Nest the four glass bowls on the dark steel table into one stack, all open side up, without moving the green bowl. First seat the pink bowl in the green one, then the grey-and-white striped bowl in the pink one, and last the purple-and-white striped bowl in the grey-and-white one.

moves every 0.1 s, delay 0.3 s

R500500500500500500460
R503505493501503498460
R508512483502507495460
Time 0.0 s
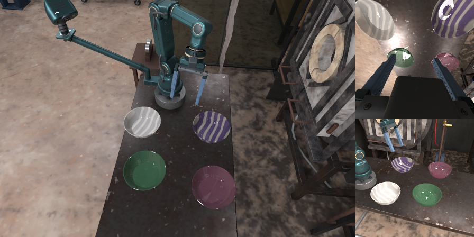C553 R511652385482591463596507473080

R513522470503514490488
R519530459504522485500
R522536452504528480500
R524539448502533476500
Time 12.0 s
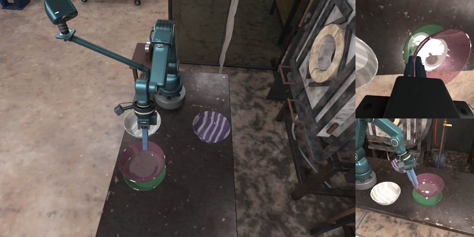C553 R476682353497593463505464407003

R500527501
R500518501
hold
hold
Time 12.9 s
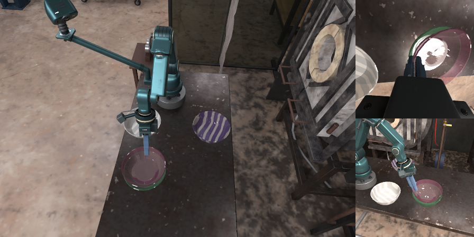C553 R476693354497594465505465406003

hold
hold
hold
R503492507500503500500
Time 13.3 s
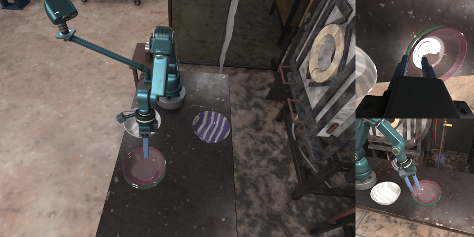C553 R476692353497594465505465407029

R505483513500507499500
R508478517500515499500
R509480519500524498500
R510485519500531498500
R509488519499535497500
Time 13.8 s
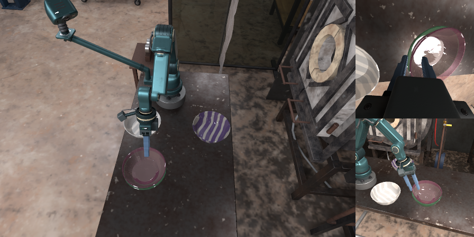C553 R477689356496593465501465406030

R509491520498538497500
R509493520498540497500
R509495521497543497500
R510497522497546498500
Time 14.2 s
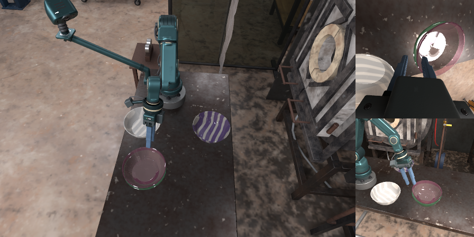C553 R480684362487594467471465411030

R510498524496548498500
R510499525496548498500
R509501526496549498500
R509503527496549499500
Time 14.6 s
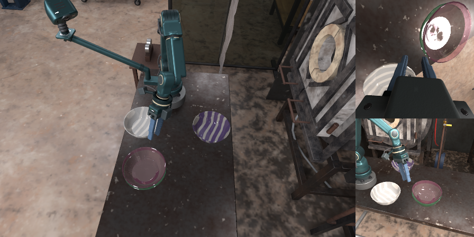C553 R483683368475593474433464435030

R509505528496548500500
R508507529496545500500
R507509528497540500500
R504510525498533500500
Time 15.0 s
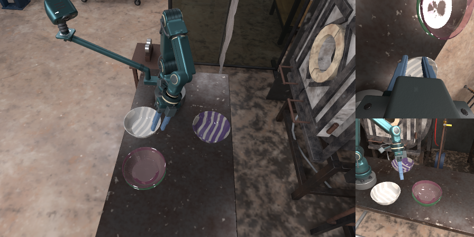C553 R486683377465593485410463479030

R503508518499523500500
hold
hold
R500501501
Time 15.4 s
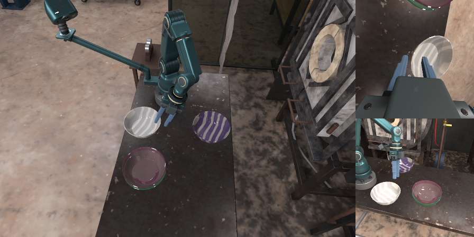C553 R488686385461592498409462519030

hold
hold
R496510500
R492521501
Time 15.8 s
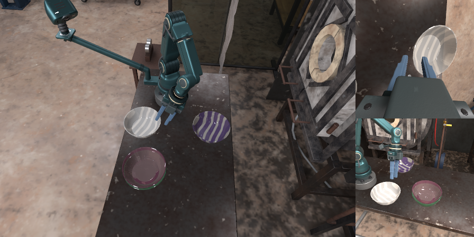C553 R489687387461592501411463526030

R489529502
R489531502
R490527502
R492522502
R495515502
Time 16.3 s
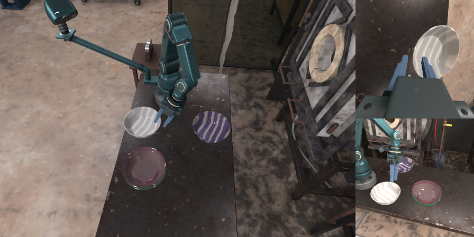C553 R486693387461592501411462526030

hold
hold
R500501500500500500470
R500500500
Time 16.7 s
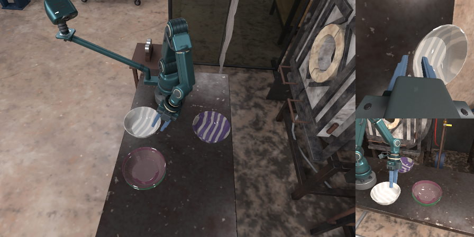C553 R484700388461592501411463526030

hold
hold
hold
hold
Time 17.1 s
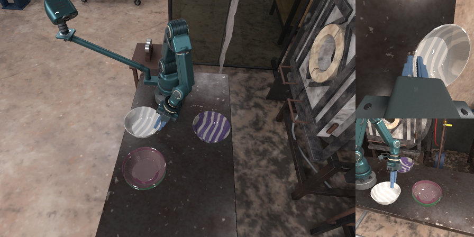C553 R484700388461592501411462526003

R501487499499498500500
R502473497499494500500
R505455490500486500500
R509444482502478500500
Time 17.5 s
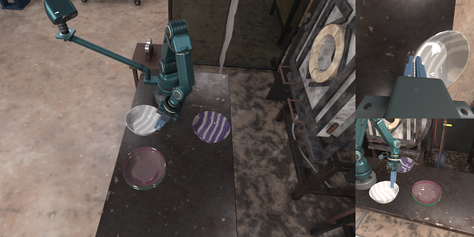C553 R484699388462592501411463526003

R511443473502470500500
R512449467502466500500
R511459462502463501500
R509468458502463501500
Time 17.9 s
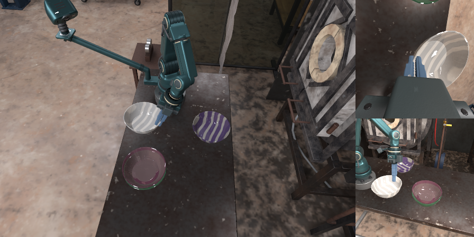C553 R486684383463593494407464507003

R506476455502462502500
R504483452502463502500
R502491448502464502500
R500499447501466502500
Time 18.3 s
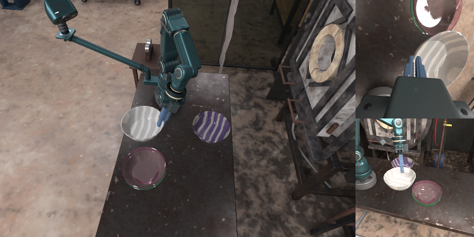C553 R489673370469593482412464469003

R497509452501472502500
R495516461500478502500
R495514475
R497509487499493501500
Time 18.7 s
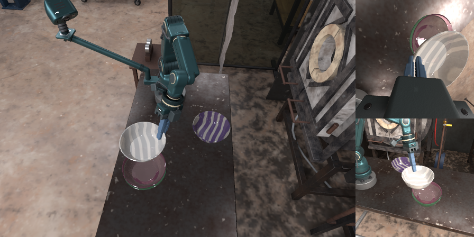C553 R490672354477594474429465438003

hold
hold
hold
hold
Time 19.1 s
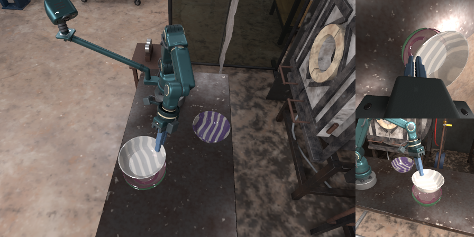C553 R489676348479593471437465431003

R500508500
R500517500500500501500
R499524500
R499525500
R499521500
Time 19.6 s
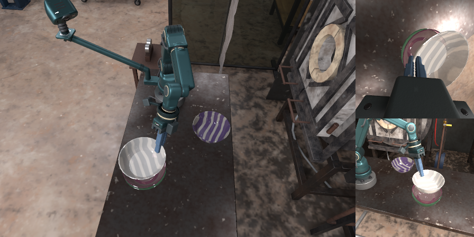C553 R489678348479593471438465430003

R500517501
hold
R501504500
hold
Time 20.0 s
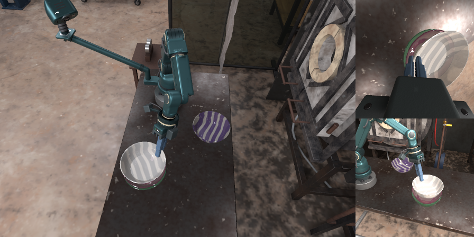C553 R488686348479594472438465430003

hold
hold
R500500499500500500527
hold
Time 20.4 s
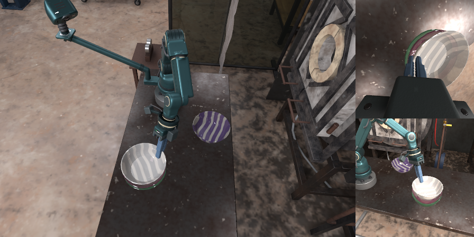C553 R489687348479594472438465430003

R499500500
hold
hold
hold
R507491508501502499500
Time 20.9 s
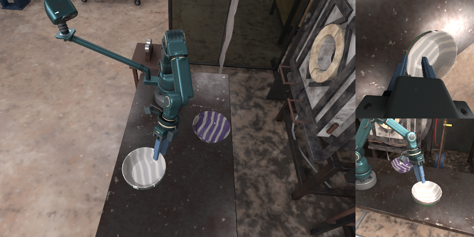C553 R488687348479594472438465430030

R514483517502504497500
R526480531506513490500
R535484541509521482500
R541490547511528476500
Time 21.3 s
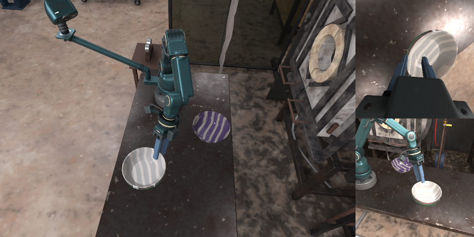C553 R490685350479594473436466431030

R542496548511531472500
R542501548509533470500
R540504546507533469500
R538508545504533469500
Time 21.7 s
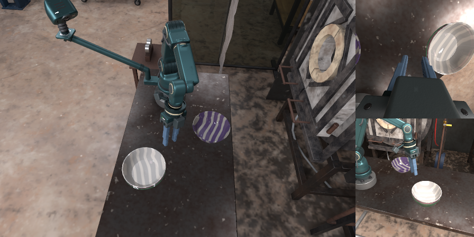C553 R501681363495599485415488448030

R535510543501531471500
R528513540500527475500
R520514535499522481500
R511511524499514488500
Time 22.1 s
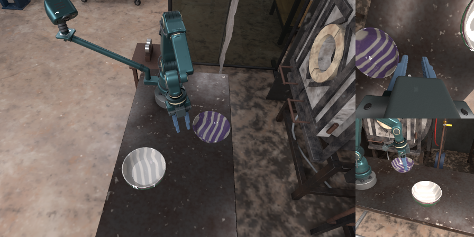C553 R514683378523596486404520481030

R505507514
R502503506500503497500
hold
hold
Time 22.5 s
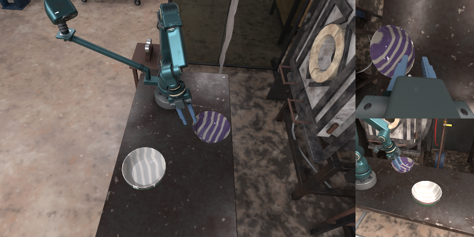C553 R519686386536591479407536499030

R500500500
R501502500
R505510499
R509520499
R512527498
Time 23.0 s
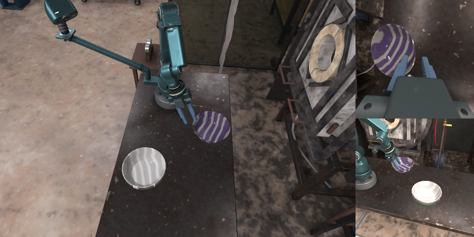C553 R519687387537591479407537500030

R512529498
R511526498
R508522499
R505514500
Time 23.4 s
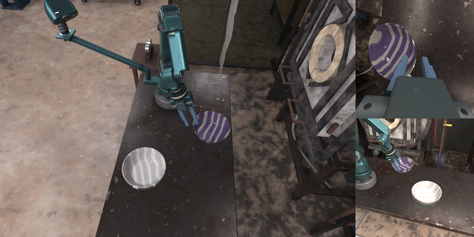C553 R522693386537591479407537499030

hold
hold
R500501500500500500470
hold
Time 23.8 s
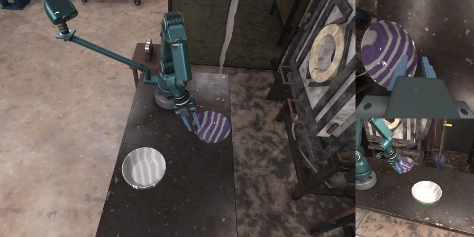C553 R524699386537591479407537500030

hold
hold
hold
hold
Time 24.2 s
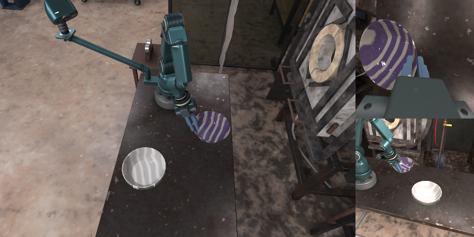C553 R524700386537591479407537499003

R496490497500501500500
R489480493500503500500
R476468486500509500500
R462461480500516500500
R451459475500524500500
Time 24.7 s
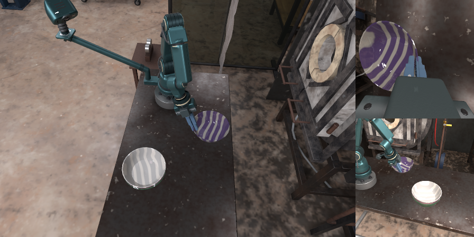C553 R524699386536591479407537500003

R444461473500529500500
R442464472500533500500
R442467471500535501500
R444471470500536501500
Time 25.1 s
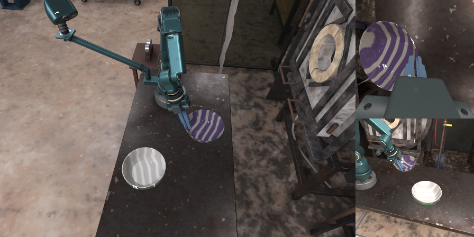C553 R512687380532591474408537516003

R445474469500536500500
R445477467500536500500
R444481465499536500500
R445488463499533500500
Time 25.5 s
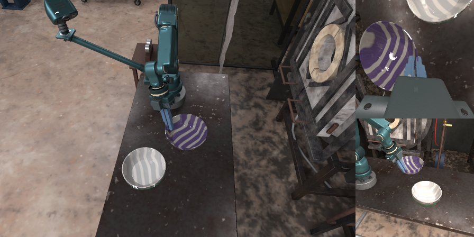C553 R494677371519592465420535549003

R448496463499529500500
R459507469499523500500
R471516477499517500500
R483515487
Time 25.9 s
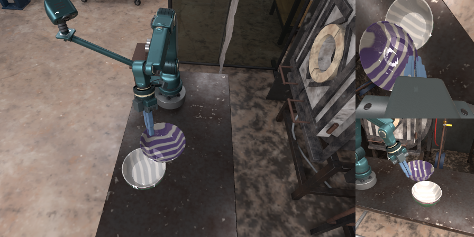C553 R477672360504592461444534575003

R492510493499505499500
hold
hold
hold
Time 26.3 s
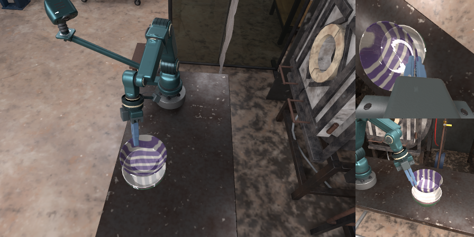C553 R468677353497592462458534584003

hold
R501508499
R501517499499500500500
R501524499
R501524500
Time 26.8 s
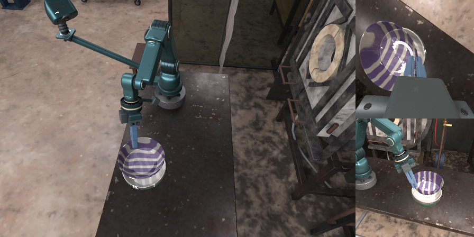C553 R467677353497592462459534585003

R500521500
R500516500
R500510500
hold
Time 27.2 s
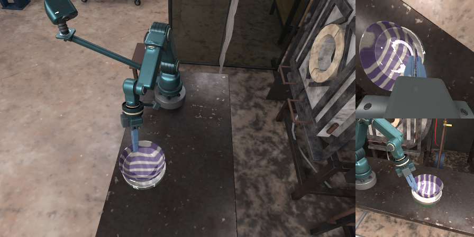C553 R467685352497592461459534585003

hold
hold
hold
R500501499500500500527
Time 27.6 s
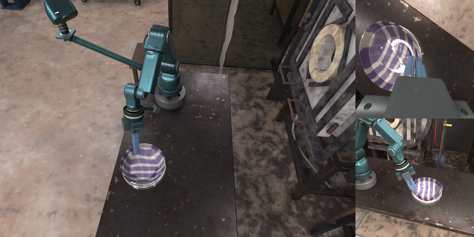C553 R467688353497592461459534585003

hold
hold
hold
R500498504
R499488507
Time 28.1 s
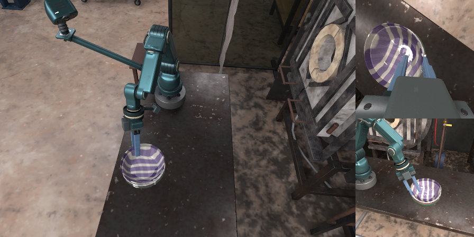C553 R467687352496592461459534585029

R499474512
R499461517
R500454522
R501452524
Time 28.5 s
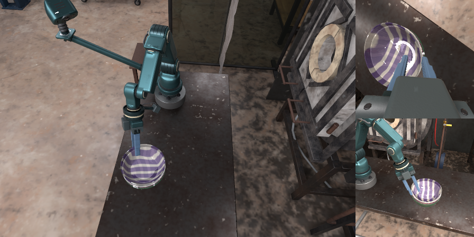C553 R467686353497592461459534585030

R502455523
R502461521
R502471517
R501482510
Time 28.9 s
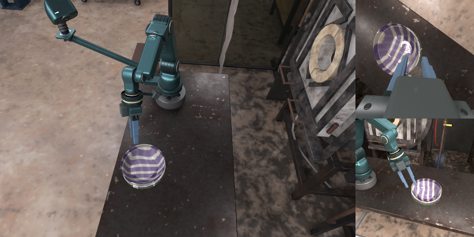C553 R467671360497592461459534585030

hold
hold
hold
hold
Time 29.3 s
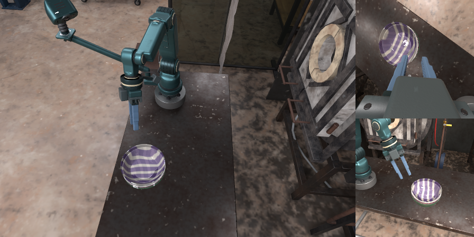C553 R468663365496592461459534585030

hold
hold
hold
hold
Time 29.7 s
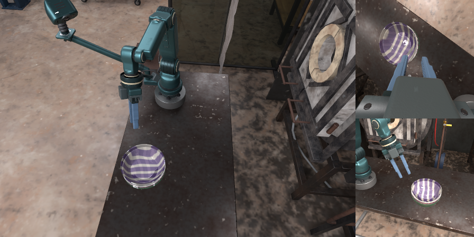C553 R468662365497592461459534585030

hold
hold
hold
hold
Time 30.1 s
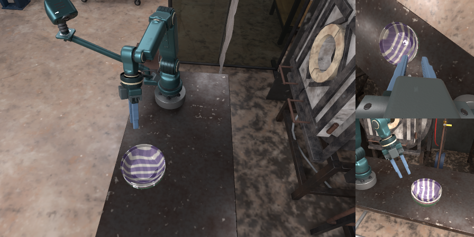C553 R468662365497592461459534585030

hold
hold
hold
hold
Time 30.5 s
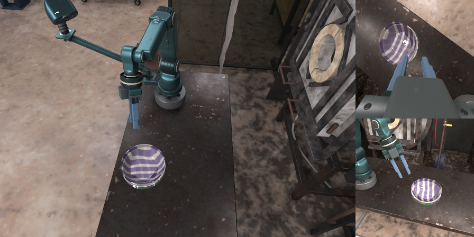C553 R468662365497592461459534585030

done
